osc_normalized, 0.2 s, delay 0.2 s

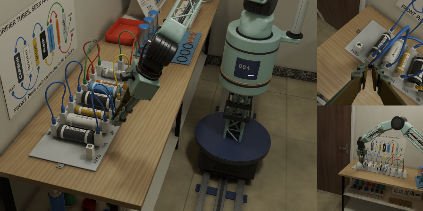R 955 -436 146, 7 -43 -90, -87 -46 15, 13. Base. Camera 2062 -25 1075, -79 -18 -59, -26 96 5

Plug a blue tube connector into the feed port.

[0.176, -0.131, -0.032, -0.018, -0.098, -0.027, 1.00, 0.000, 0.000, 0.000]
